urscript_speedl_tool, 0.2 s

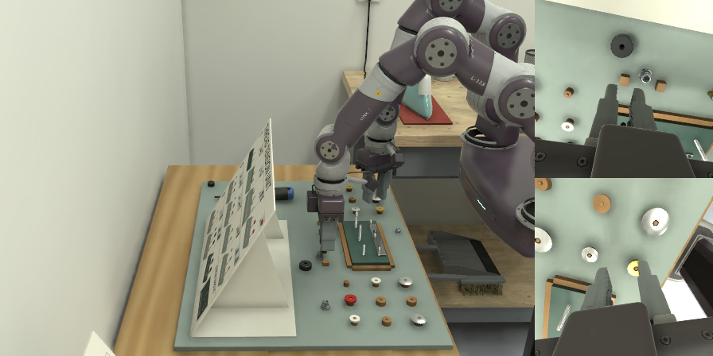R 263 719 1366, -1 100 -1, 87 1 49, 32. L 129 710 1137, 0 100 -1, -1 1 100, 17. Base. Camera 781, 0 44 90, 100 0 0

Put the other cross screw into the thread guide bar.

speedl(in_tool([0.148, 0.125, 0.004, -0.02, -0.02, -1.75]), a=5) # right
rq_move(169) # right
speedl(in_tool([0.004, 0.211, 0.016, 0.00, 0.00, 0.00]), a=5) # left
rq_move(210) # left
set_base([0.000, 0.000, 0.00])
